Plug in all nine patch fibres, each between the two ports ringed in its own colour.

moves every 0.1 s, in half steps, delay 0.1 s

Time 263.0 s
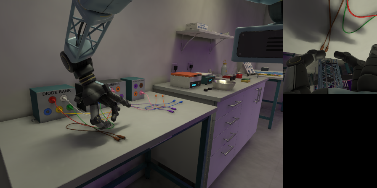C513 R474567408544590495537487592023t500476658i530625657m500522660r470625657e505453327

R512532495493516504500e489508518
R507526496
R504520499
hold
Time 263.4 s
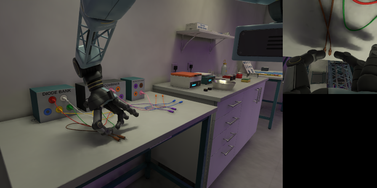C513 R477573406540590484551493585023t500476658i530625657m500522660r470625657e503454332

hold
hold
R510504505501500502500m500499500
R517508507t500504500m500496500
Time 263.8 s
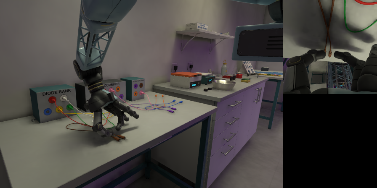C513 R477575406540590483551493586023t500476658i530625657m500522660r470625657e502455332

R514510504t500502499i500499501m500496498r500499501
R504510502t500509496i500496503m500485493r500494505
R501508502t500501500i500500499m500499500r500500499
R500504500t500503499i500499500m500496499r500499500
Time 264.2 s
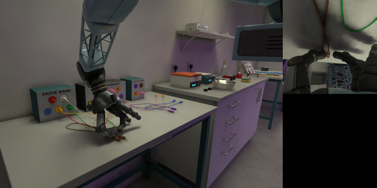C513 R480577407539591484551493585014t500479657i530624658m500517658r470624658e502455332

R500502500t500508497i500496504m500490495r500496503
Rt500499502i500502499m500503502r500502499
Rm500506503r500502499
Rr500504497
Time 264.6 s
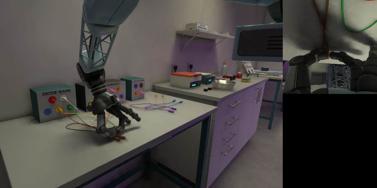C513 R480578407539590484551493585001t500484655i530622660m500508655r470621660e502456332

hold
Rt500498501
hold
R502500499
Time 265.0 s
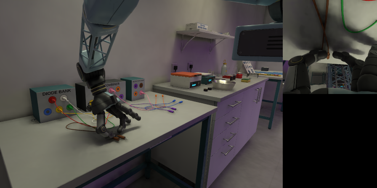C513 R479578407539591484551493585013t500481658i530624658m500518660r470625657e502456332

R507502496
R512502492t500498501
R513502491e507504486
R515502490
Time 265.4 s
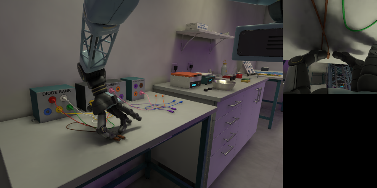C513 R481578406539591484551493585014t500480658i530624658m500518660r470625657e503455331

R515502490
R513500491
R509500495t500499501
hold
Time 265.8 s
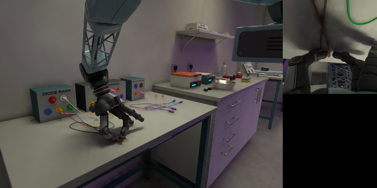C513 R483578404539591484551493585015t500480658i530624658m500518660r470625657e504455329

hold
hold
Rt500500501
Rt500501500
R500504500t500505500m500496501
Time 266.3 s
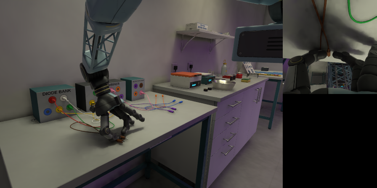C513 R484578404539591484551493585015t500479658i530624658m500518660r470625657e504455328

R500506500m500495500
Rt500505500m500495500
Rt500504500m500495500
Rt500498500m500495500
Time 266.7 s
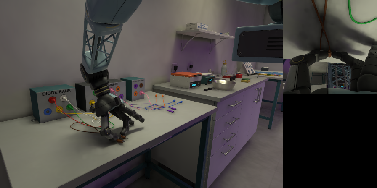C513 R484578404539591484551493585006t500484658i530624658m500514660r470625657e504455328

Rt500501498m500495497r500499501
Rt500502498i500498501m500494496r500496503
Rt500505498i500497502m500494496r500495504
Ri500497503r500495504
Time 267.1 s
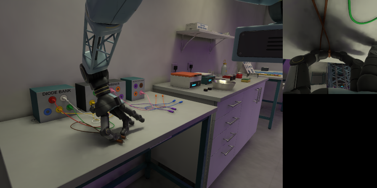C513 R484578404539591484551493585005t500483657i530624658m500512660r470624658e504455328

Ri500499501m500493497r500495504
Rt500506497m500492496r500495504
R502502499499502498500
R503502500t500507497i500499501m500490495r500497502e494494508
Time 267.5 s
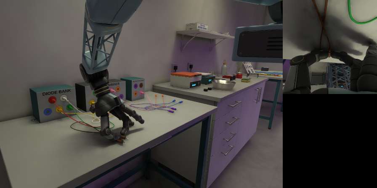C513 R484578404539591484551493585005t500484658i530620661m500512660r470617663e504455328

Re493472519
Rt500507496i500498501m500489494r500498502e488454529
Re486450536
Rt500508495i500498502m500487493r500498502e486450539
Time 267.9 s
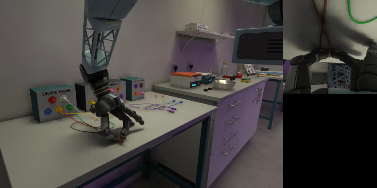C513 R484578404540590484552492585004t500484658i530620661m500512660r470615665e503451331

R500502500t500509495i500494504m500486492r500499501e487456540
Ri500493505e489456542
Re492454539
Rt500510494i500492506m500484491r500502499e492456542
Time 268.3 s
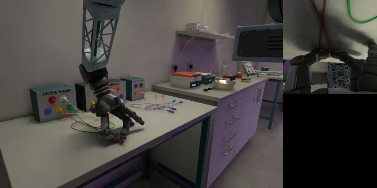C513 R484578404540590484552492585004t500484658i530618662m500512660r470614666e500441339

Re491456548
Rt500511494m500483490e493458549
Re494462548
Rt500512493m500482489e494466548
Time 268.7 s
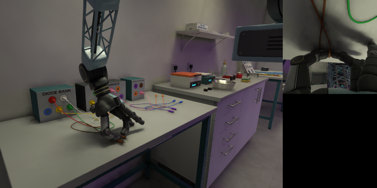C513 R484578404540590484552492585004t500484658i530617663m500512660r470614666e499432347

Rm500481488e496472541
Re497482530
Rt500513492i500492505m500479487r500501499
hold
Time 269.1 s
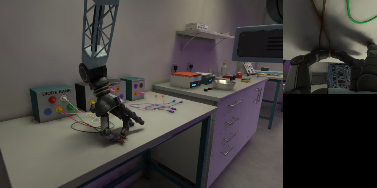C513 R484578404540590485552491585004t500484658i530617664m500512660r470613666e498427354

R500500500t500514491i500492506m500478486r500501499
R500496500
R500482503t500515490i500492505m500477484r500502498
R501464510498498501500t500516490i500493505m500475484
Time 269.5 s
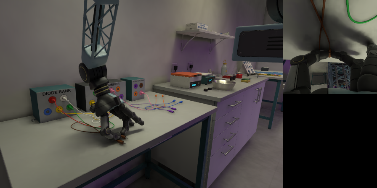C513 R484578404540590484552491585004t500484658i530615665m500512660r470610669e498426354

R501452528500494500500
R501448544502486499500i500493504m500474483r500503498
R500452561507470496500t500514491m500479486r500501499
R498458568512454495500t500512492i500493504m500481487r500501500
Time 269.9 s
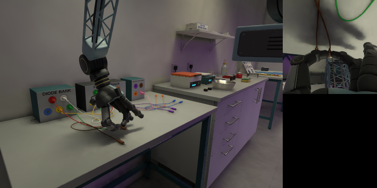C513 R484569409541590487548491587004t500484659i530608670m500512661r470607671e500420356

R500468569517442495500t500515491i500493503m500478485
R500476569520436496500t500517489i500494503m500475482e514508443
R500480567521434497500t500519487i500495502m500472479r500500499e517510434
R502484562523432501500i500497501m500471478r500498501
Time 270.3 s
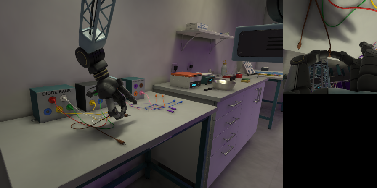C513 R484562425543589512512481597004t500484659i530598675m500512661r470607671e502419349

R502488562522432504500t500520486i500499500m500469477r500497502
R503490564521432506500t500521486i500501500r500495503
R502492562521434508500t500521485m500468476r500497502
R503494561518436511500t500522485m500468475r500499500
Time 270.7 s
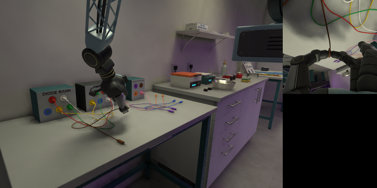C513 R484559437531587539472469591004t500484659i530596675m500512661r470605672e506417340

R505496557516438512500m500467474r500499500
R506498556515442514500
R504498553512446514500t500523483i500499500m500466473r500496502
R504500550510448515500
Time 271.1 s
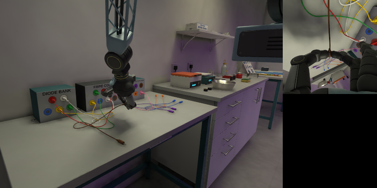C513 R484558450503582557439457566004t500485659i530597675m500512661r470602673e507411343

R504500550508448515500i500498501m500465472r500495502e483472605
R504502550508446515500e481482621
R501502550506446516500e480494629
R503504548503446519500i500499500r500498501e480512632
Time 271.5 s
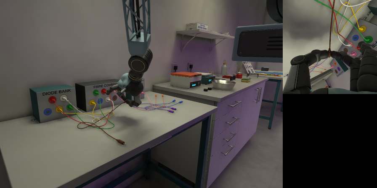C513 R483558462470576557422446532004t500485659i530596676m500512661r470597675e504406362

R503504548500444518500e482526641
R504508550499440520500e484540645
R502508551496438520500e492552654
R501510550493436519500e499560653
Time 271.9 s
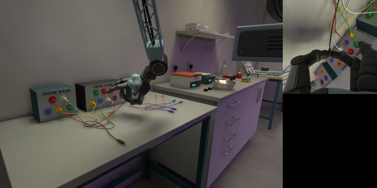C513 R483559471441570541423436499004t500485659i530595676m500512661r470595676e500411389

R499510554493436519500
R496514556490432519500
R495516561487434519500e523586645
R492520558488444516500e524584618
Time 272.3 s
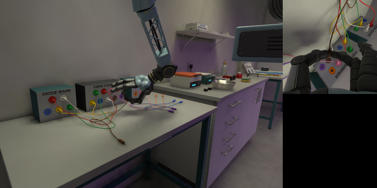C513 R482561481422562506439427470003t500485659i530595676m500512661r470595676e501424418

R488522550491460511500e520570583
R482522543494480505500
R481522533i500499500m500466473r500499500
R483516520t500520486i500496502m500471479r500496501
